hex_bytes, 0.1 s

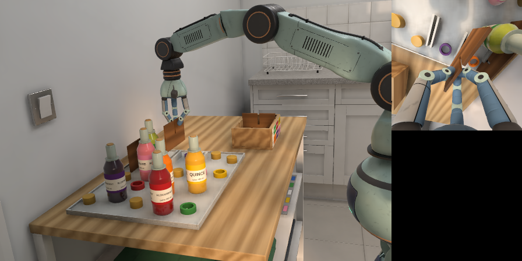R -95 337 1290, 0 100 1, -91 -1 42, 0, tips 0 -11 146, 4 4 146, -6 4 145. Base. Camera 478, -2 28 96, 100 8 0

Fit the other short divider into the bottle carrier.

76778778980E80F8E9BE7800800800800800800800800800800800800
